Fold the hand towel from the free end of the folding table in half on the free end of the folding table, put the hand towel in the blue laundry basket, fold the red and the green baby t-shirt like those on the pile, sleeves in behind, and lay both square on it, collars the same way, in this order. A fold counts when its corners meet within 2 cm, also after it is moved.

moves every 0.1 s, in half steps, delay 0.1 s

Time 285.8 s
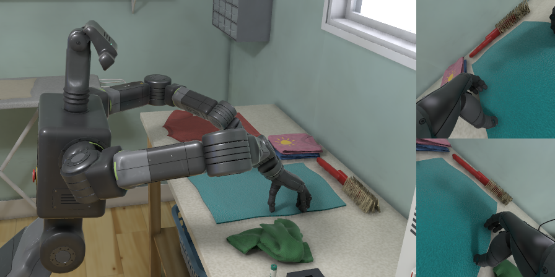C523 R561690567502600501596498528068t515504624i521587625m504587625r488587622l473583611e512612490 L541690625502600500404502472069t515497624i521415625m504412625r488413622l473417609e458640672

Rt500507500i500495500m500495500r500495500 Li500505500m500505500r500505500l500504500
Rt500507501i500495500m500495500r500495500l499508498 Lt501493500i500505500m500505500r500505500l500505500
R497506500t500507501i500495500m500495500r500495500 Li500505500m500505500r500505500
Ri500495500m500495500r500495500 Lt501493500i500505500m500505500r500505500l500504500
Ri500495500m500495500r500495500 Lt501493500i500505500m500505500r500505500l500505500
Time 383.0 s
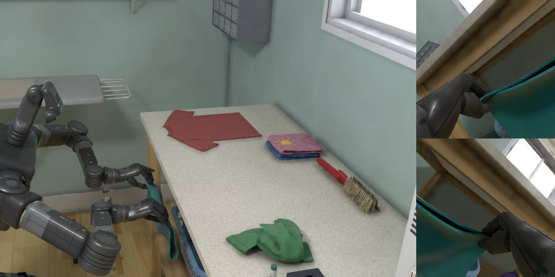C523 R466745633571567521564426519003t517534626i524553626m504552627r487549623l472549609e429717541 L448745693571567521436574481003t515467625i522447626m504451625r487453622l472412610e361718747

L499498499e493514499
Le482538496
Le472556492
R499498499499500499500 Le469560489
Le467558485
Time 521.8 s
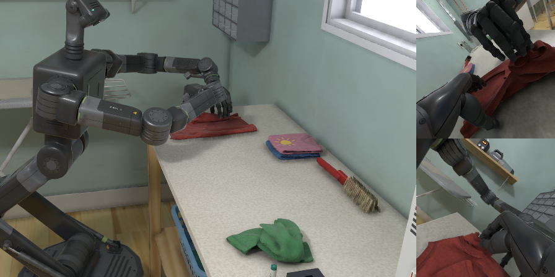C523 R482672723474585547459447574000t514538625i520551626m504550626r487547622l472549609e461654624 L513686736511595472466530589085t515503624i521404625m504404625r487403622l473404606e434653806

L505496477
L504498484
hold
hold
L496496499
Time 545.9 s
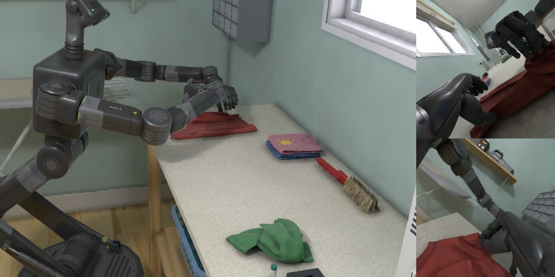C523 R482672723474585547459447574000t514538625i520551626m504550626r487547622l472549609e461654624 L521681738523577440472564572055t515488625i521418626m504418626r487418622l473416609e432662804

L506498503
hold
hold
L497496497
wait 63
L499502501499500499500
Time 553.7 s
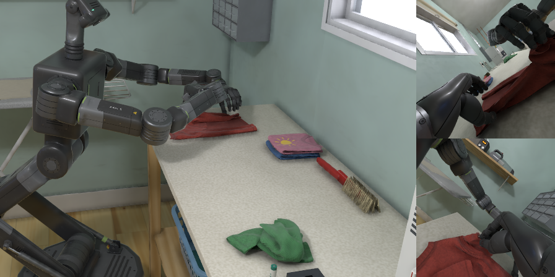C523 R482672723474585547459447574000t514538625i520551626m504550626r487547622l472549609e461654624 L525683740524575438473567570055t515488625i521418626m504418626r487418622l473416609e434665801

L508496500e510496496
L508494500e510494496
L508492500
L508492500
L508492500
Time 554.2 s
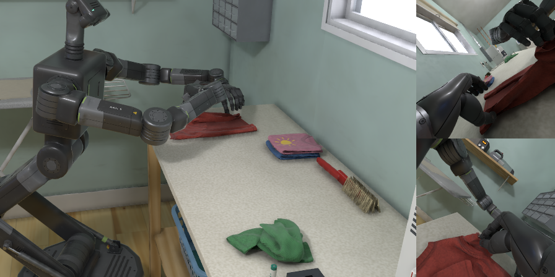C523 R482672723474585547459447574000t514538625i520551626m504550626r487547622l472549609e461654624 L528682741524575438473567570055t515488625i521418626m504418626r487418622l473416609e437664800

L508490497
L507492499
L504494499
hold
hold
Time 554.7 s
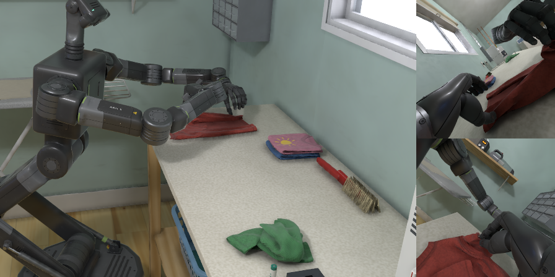C523 R482672723474585547459447574000t514538625i520551626m504550626r487547622l472549609e461654624 L530681741524575438473567570055t515488625i521418626m504418626r487418622l473416609e439664799

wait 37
L493494504
L490492510
L487490513
L486492511
L483496509
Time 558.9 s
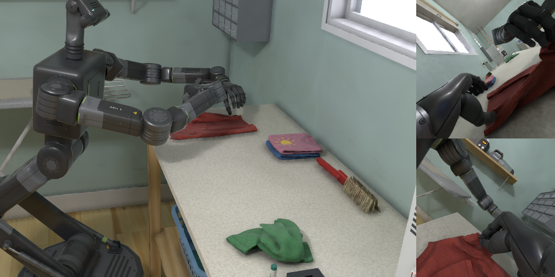C523 R482672723474585547459447574000t514538625i520551626m504550626r487547622l472549609e461654624 L528680743524575438473567570055t515488625i521418626m504418626r487418622l473416609e437664800

L477500506
L475500503
L473500502
L473502502
L475504503e477508509
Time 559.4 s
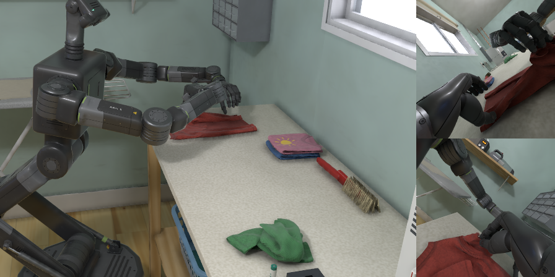C523 R482672723474585547459447574000t514538625i520551626m504550626r487547622l472549609e461654624 L522681745524575438473567570055t515488625i521418626m504418626r487418622l473416609e431663804

L475502506
L473502502
L474500495
L476502488
L476502485e484510504
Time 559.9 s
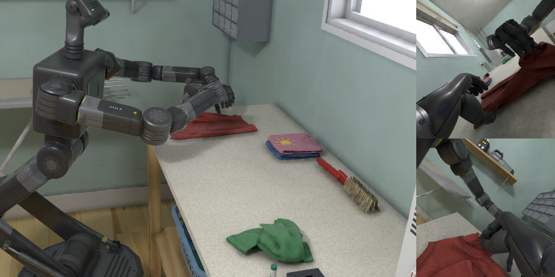C523 R482672723474585547459447574000t514538625i520551626m504550626r487547622l472549609e461654624 L516682745524575438473567570055t515488625i521418626m504418626r487418622l473416609e425663807

L476502485e483512503
L476502485
L476500485
L477500483
L479502485
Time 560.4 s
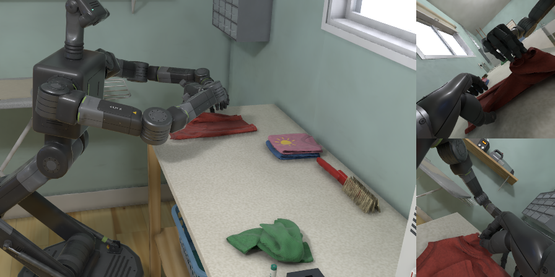C523 R482672723474585547459447574000t514538625i520551626m504550626r487547622l472549609e461654624 L511683741524575438473567570055t515488625i521418626m504418626r487418622l473416609e421664809

L486500489e490508502
L493498496
hold
hold
hold
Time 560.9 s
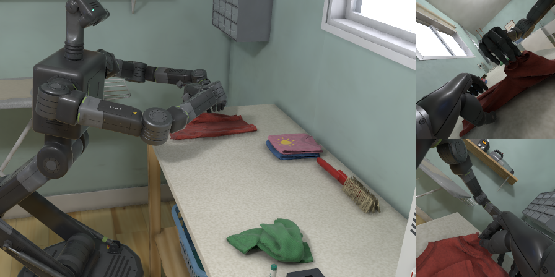C523 R482672723474585547459447574000t514538625i520551626m504550626r487547622l472549609e461654624 L509684740524575438473567570055t515488625i521418626m504418626r487418622l473416609e420665809

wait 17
L499498493
L501498487
L504496484
L504496484
L503498486
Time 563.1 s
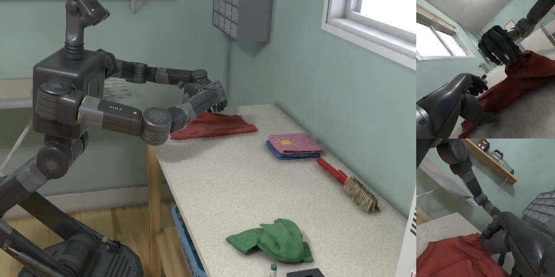C523 R482672723474585547459447574000t514538625i520551626m504550626r487547622l472549609e461654624 L510684737524575438473567570055t515488625i521418626m504418626r487418622l473416609e421666808

L503498486
L503498486
L503496486
L504492490
L506488494
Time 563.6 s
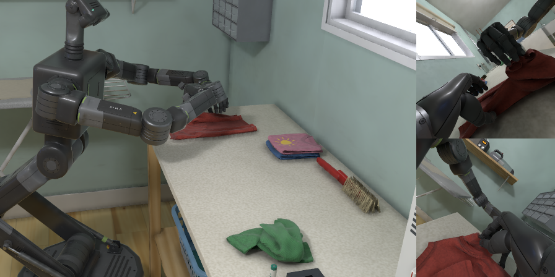C523 R482672723474585547459447574000t514538625i520551626m504550626r487547622l472549609e461654624 L511683734524575438473567570055t515488625i521418626m504418626r487418622l473416609e423667807

L507486499
L507488499
L507488499
L510488498
L511486497
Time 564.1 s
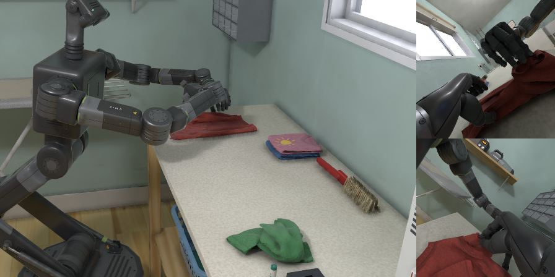C523 R482672723474585547459447574000t514538625i520551626m504550626r487547622l472549609e461654624 L514681734524575438473567570055t515488625i521418626m504418626r487418622l473416609e426667806

L510488496
L506492497
hold
L499496499
hold
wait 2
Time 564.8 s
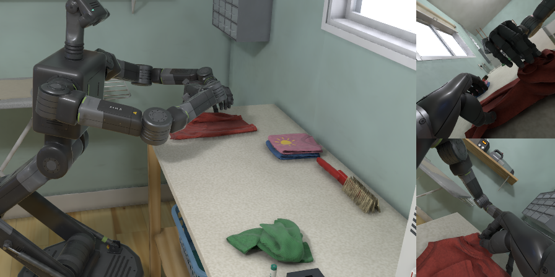C523 R482672723474585547459447574000t514538625i520551626m504550626r487547622l472549609e461654624 L515680734524575438473567570055t515488625i521418626m504418626r487418622l473416609e427667805

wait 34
R500502492501498501500 L506496491504500501500
R503506483504496501500 L513494484511500503500
R505508477506496503500 L518492481514500506500
R505508477507496504500 L517492483514500506500
R504508482506494503500e500504503 L513496484513500504500
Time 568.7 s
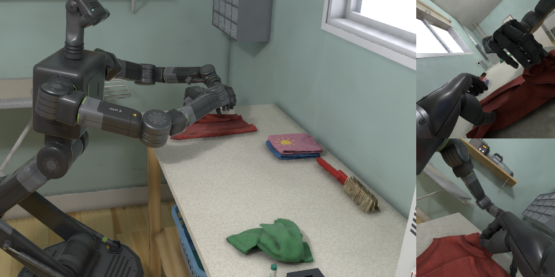C523 R483673720471582549458443571000t514538625i520551626m504550626r487547622l472549609e460657623 L519679731521580444471559575055t515488625i521418626m504418626r487418622l473416609e433665803

R503510486506494503500e500502506 L508500486513500504500
R503510486504496501500 L508502486513500504500
R504510484503496503500 L510500484511500503500
R504510484503494503500 L508500483511500503500
R503510486503494503500e500500508 L507502484513500504500
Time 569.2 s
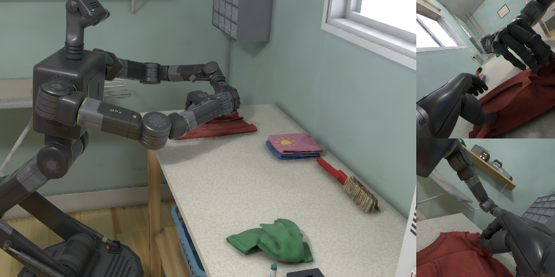C523 R485676717467580550457440567000t514538625i520551626m504550626r487547622l472549609e460658624 L522680728518586452469551580055t515488625i521418626m504418626r487418622l473416609e437663800

R503510486503496500500e500496503 L507502487513500504500e520484491
R503510486e503492500 L507504487513498504500
R503512486500496500500e501492504 L504504487513498504500
R503514486e501494507 L504506487513500504500
R501512487500496500500e501496507 L504506487511500503500
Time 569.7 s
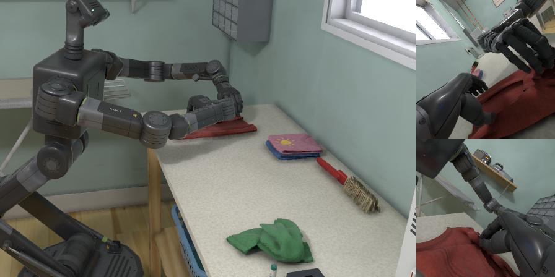C523 R486680713464579550455438564000t514538625i520551626m504550626r487547622l472549609e460657624 L523682726515592463467540585055t515488625i521418626m504418626r487418622l473416609e442660798

R501510487e501494504 L504504487511500503500
R500506492500498500500 L501502490
hold
hold
hold
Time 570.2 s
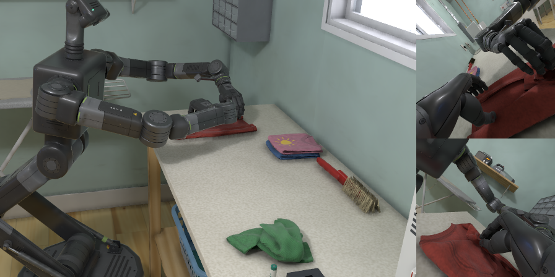C523 R487682711464579550454438564000t514538625i520551626m504550626r487547622l472549609e460657625 L525683724513594468466534588055t515488625i521418626m504418626r487418622l473416609e445659796

hold
hold
L497498497
hold
L497498497
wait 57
R499500493500498500500 L497492497501500501500
R501504490499496499500 L497488497504500501500
R503504489497494497500 L497484497
R503504489 L497484497503500500500
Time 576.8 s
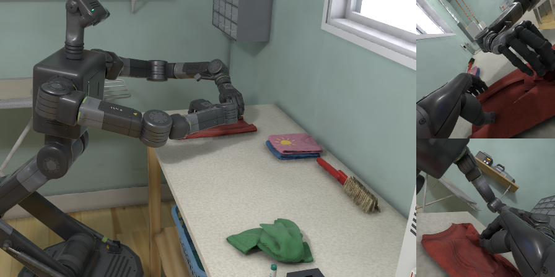C523 R487682711463579549453439563000t514538625i520551626m504550626r487547622l472549609e460656625 L525682724512594469466533588055t515488625i521418626m504418626r487418622l473416609e446658796

R501504487497496497500 L499484499504500501500
R501506487497496497500 L500484497
hold
hold
hold
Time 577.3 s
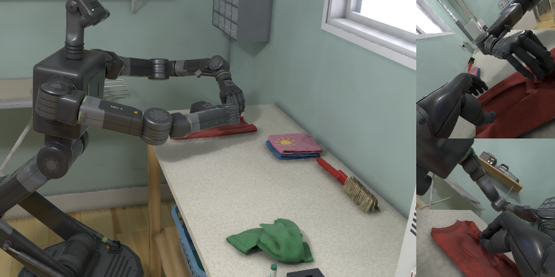C523 R488684708463581546449441563000t514538625i520551626m504550626r487547622l472549609e460656627 L525679724512595471466531589055t515488625i521418626m504418626r487418622l473416609e447657795

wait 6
R499496499t503519493i500488495m500495497r500501500l500501500
R499494499t502510496i501498499m500501498r500507500l499506501
R497494497t501497499i500508500m500511500r500511501l499512501
R497494497t501491499i499512500m500514500r500513500l501515500
R497494497t501489500i499514500m500512500r501508499l501511500
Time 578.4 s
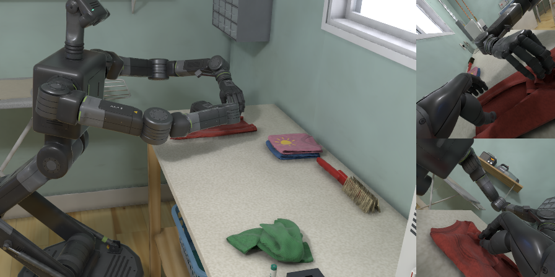C523 R488684708463581546449441563002t515538624i521553626m504557625r487555622l471558610e460655627 L525679724511595471466531589055t515488625i521418626m504418626r487418622l473416609e447657795

R497494497t500493501i500509500m500505500r500507499l501506499
R497494497t500498500
hold
hold
hold
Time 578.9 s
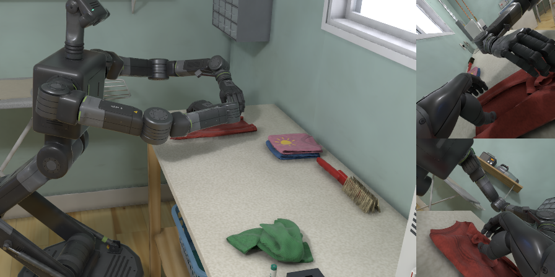C523 R488683708463581546449441563020t515529624i521565626m504565625r487564621l472566609e461655627 L525679724511595471466531589055t515488625i521418626m504418626r487418622l473416609e447657795

hold
R500498492496502496500 L496492504503500500500
R503498486489504492500 L496486513506500503500
R503496483486504489500 L495482517506500503500
R503494483486504489500 L495482517506500503500
R503496483486504489500 L496484516507500501500
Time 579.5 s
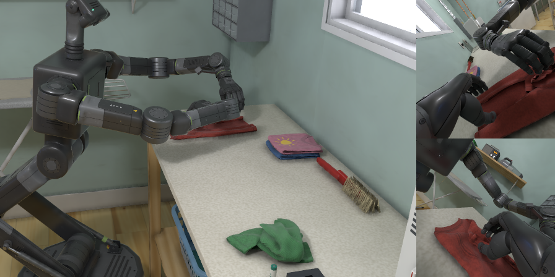C523 R489683705470587539447451569020t515529624i521565626m504565625r487564621l472566609e461652622 L524677727510596475465527590055t515488625i521418626m504418626r487418622l473416609e447655796

R504496482486506489500 L496484516507500501500
R504494482486508489500 L492482514507500501500
R505494480484510490500e501472476 L487482513509500503500
R505494480486510492500e500474477 L486482509510500504500
R505494477486510492500e500474477 L485480507510500504500
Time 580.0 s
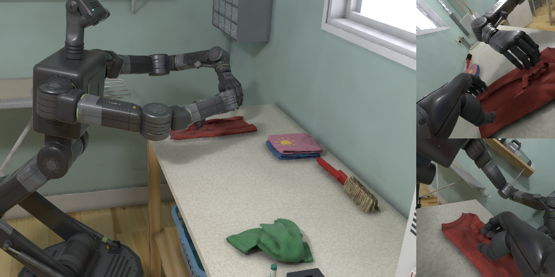C523 R492682700481594529449465579020t515529624i521565626m504565625r487564621l472566609e461646616 L522673731507598482465520591055t515488625i521418626m504418626r487418622l473416609e447651797

R505494477486512492500 L485480507509500503500
R505492477484512490500 L486482509509500503500
R504486476487514493500 L487484507509502503500
R503480472489516494500 L486484506509504503500
R501478470490518496500 L487484504507504501500
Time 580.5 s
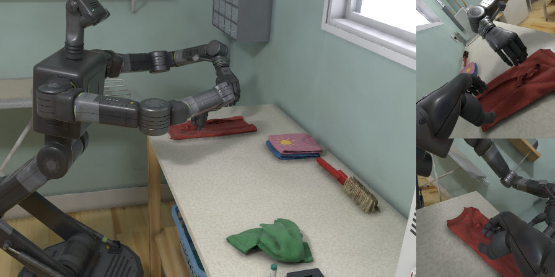C523 R494681695489597520456478587020t515529624i521565626m504565625r487564621l472566609e461641610 L519670734505599488465513593055t515488625i521418626m504418626r487418622l473416609e447649797

R501474470490518496500 L489484503506504503500
R501474470490518496500 L487484504506504503500
R501474470489518497500 L487484504506504503500
R501476470489518497500 L487486504507504501500
R501476470489518497500e488466475 L487486504507504501500
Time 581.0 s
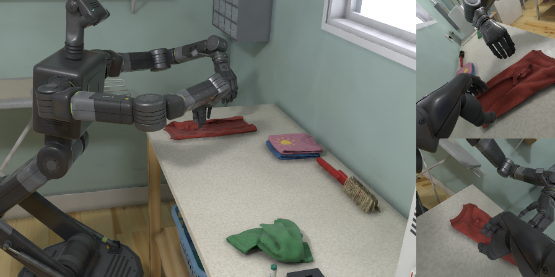C523 R495675687495599511470488595020t515529624i521565626m504565625r487564621l472566609e459634601 L516666735502600494468507595055t515488625i521418626m504418626r487418622l473416609e447647797

R501476470490518496500e488464477 L489486503507504501500
R501474470490518496500e487464479 L487486504
R502474469490518496500 L487484504504502501500
R503478472489516497500 L487486504506504503500
R500486483493510499500 L492490500
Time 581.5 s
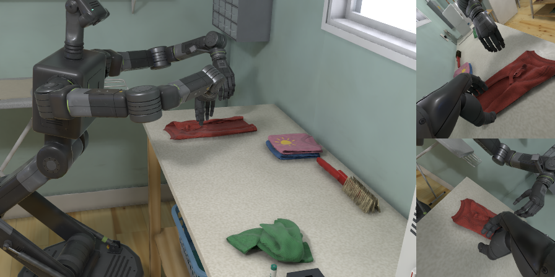C523 R496669679499600502486498599020t515529624i521565626m504565625r487564621l472566609e456625595 L514663737501600499471501596055t515488625i521418626m504418626r487418622l473416609e447644797

R499492493
hold
hold
hold
R489506523500492500500t500494500i500505500m500505500r500506500l500506500
R481512548500486500500m500506500
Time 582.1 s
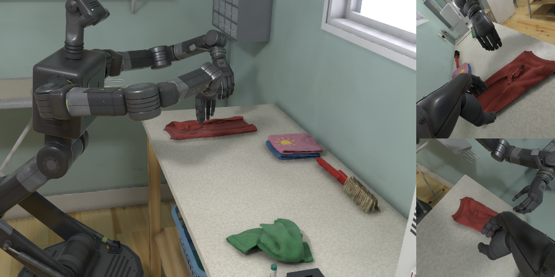C523 R496669679500600500487500599023t515528624i521566626m504566625r487566621l472568609e455623595 L513663737500600500472500596055t515488625i521418626m504418626r487418622l473416609e448644797

R477516564500482500500i500504500r500505500l500505500
R478516562500480500500e519508552
R477518561501480499500e519506555
R477516561501480499500
R477516561500480500500
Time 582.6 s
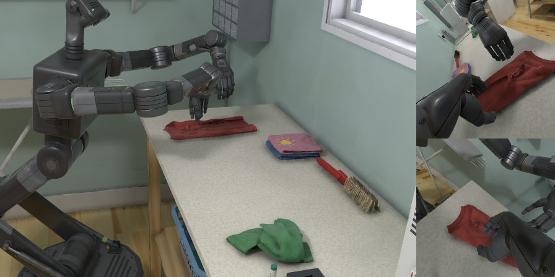C523 R491673694500600500471500596031t515524624i521570626m504571625r487571621l472573609e459625605 L513663737500600500472500596055t515488625i521418626m504418626r487418622l473416609e448644797

R478516557500482500500
R482520544501486499500
R488522527501488499500
R490524516500490500500
R490524513500492500500
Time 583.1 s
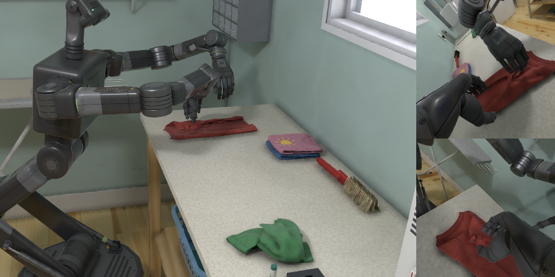C523 R487679706500600500457500591032t515524624i521570626m504571625r487571621l472573609e462630619 L513663737500600500472500596055t515488625i521418626m504418626r487418622l473416609e448644797

R493522510500494500500
R496522504e502508510
R499522499
R497520497
R497512497
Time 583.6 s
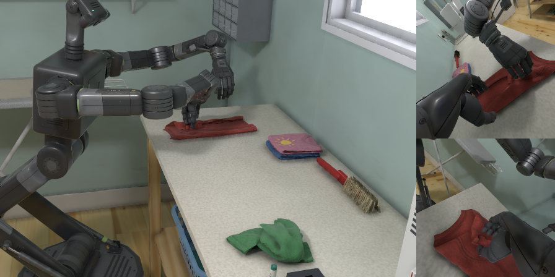C523 R486686708500600500455500589032t515524624i521570626m504571625r487571621l472573609e462633620 L513663737500600500472500596055t515488625i521418626m504418626r487418622l473416609e448644797

hold
hold
R499498496t500502500i500496500m500497500r500497500l500497500
R500498494t500505500i500494500m500495500r500495500l500495500
R500498494i500494500m500495500l500495500
R500498494t500504500i500494500m500495500r500495500l500495500
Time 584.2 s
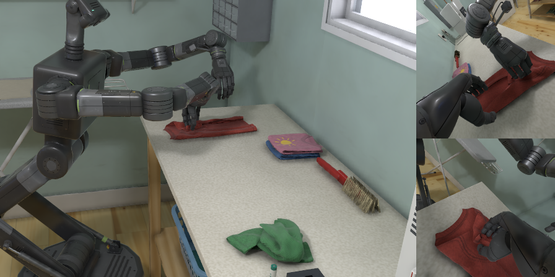C523 R486686707500600500455500589023t515528624i521564626m504566625r487566621l472568609e462634620 L513663737500600500472500596055t515488625i521418626m504418626r487418622l473416609e448644797

R500498494t500503500i500494500m500495500r500495500l500495500
R500496494t500503500i500494500m500495500r500495500l500495500
R500496494t500503501i500494500m500495500r500495500l501495500
R500498494t500504501i500494500m500495500r500495500l501495500
R500498494t500505500i500493500m500494500r500495500l500495500
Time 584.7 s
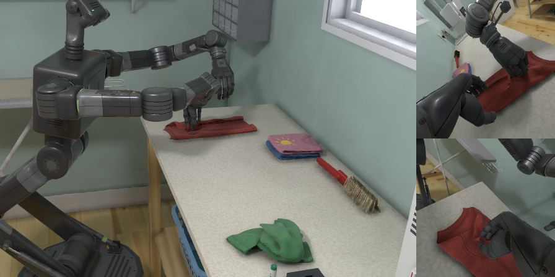C523 R487686706500600500455500589010t515532625i521555626m504558626r487559622l473560609e462634619 L513663737500600500472500596055t515488625i521418626m504418626r487418622l473416609e448644797

R500498494t500507500i500493499m500494500r500495500l500495500
Rt500507499i500493498m500494499r500495500l500495500
Rt500506500m500494500r500495500l500495500
R497498497t500507500m500495500r500495500l500495500
Rt500506499i499498499m500500499r500495500l500495500
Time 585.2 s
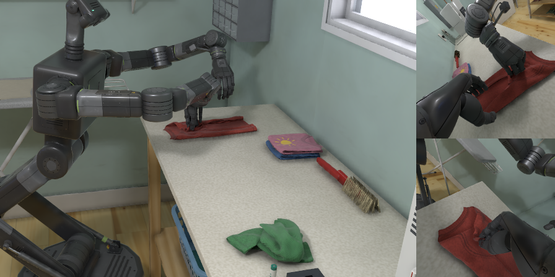C523 R487686706500600500455500589000t515537626i522551626m504550626r487552622l472553609e462634619 L513663737500600500472500596055t515488625i521418626m504418626r487418622l473416609e448644797

Rt501510497i499495499m500498499
Rt501514495i499492497m500496498
hold
hold
hold
R500496494507498504500
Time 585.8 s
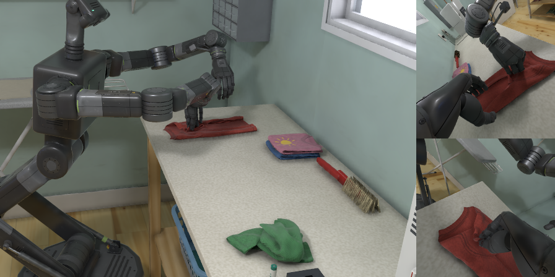C523 R487686706500600500455500589000t514538626i522549625m503549625r487547622l472549609e462634619 L513663737500600500472500596055t515488625i521418626m504418626r487418622l473416609e448644797

R503494491513496507500
R503494489517494508500
R501494490517494508500
R503496491518494510500
R503494491518494510500
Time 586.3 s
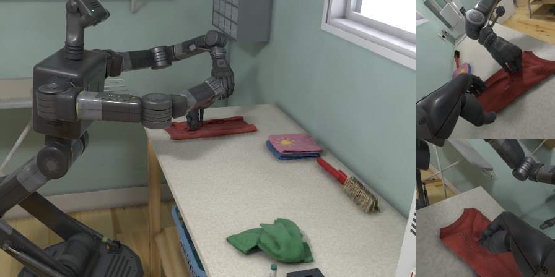C523 R488686704494599510452488587000t514538626i522549625m503549625r487547622l472549609e462639616 L513663737500600500472500596055t515488625i521418626m504418626r487418622l473416609e448644797

R504494490517494508500
R503496489517492508500
R504496490517492508500
R503496491517494511500
R504498490517494511500
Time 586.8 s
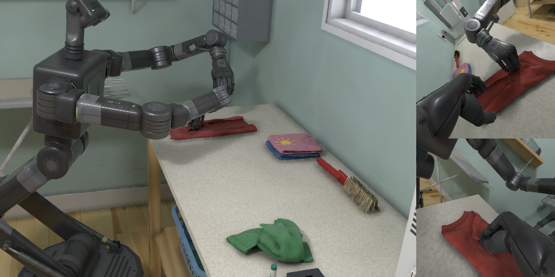C523 R489685703485596525449471581000t514538626i522549625m503549625r487547622l472549609e461646615 L513663737500600500472500596055t515488625i521418626m504418626r487418622l473416609e448644797

R506500489517492511500
R506502489517492511500e499518518
R506502489519492513500e499516521
R506504489519494513500e499520524
R506504489517494514500e498526531
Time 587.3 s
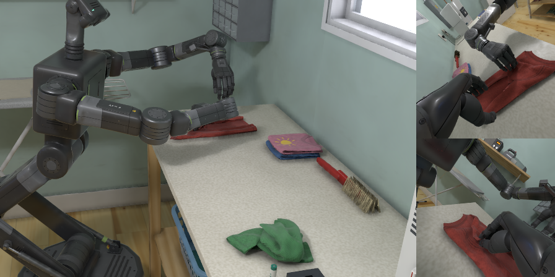C523 R491685701471587539448451570000t514538626i522549625m503549625r487547622l472549609e461653619 L513663737500600500472500596055t515488625i521418626m504418626r487418622l473416609e448644797

R506502489516492513500e498524540
R504502490517492511500e499516541
R503500494e500508528
Re500502514
R497498497500500500500
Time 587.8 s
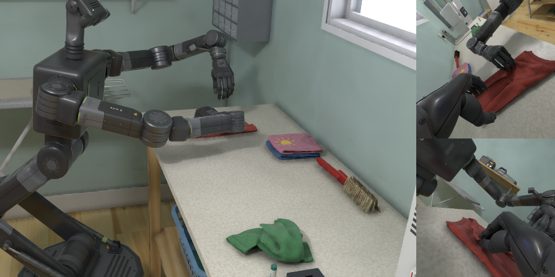C523 R492686699461579548450438561000t514538626i522549625m503549625r487547622l472549609e460657625 L513663737500600500472500596055t515488625i521418626m504418626r487418622l473416609e448644797

hold
hold
hold
R497496497t502512496i499495498m501499499r500501500l500501500
R497494497t501504498i499503500m501505500r500508501l499507501
R497492497t501495499i499512501m501511500r500511500l499512501
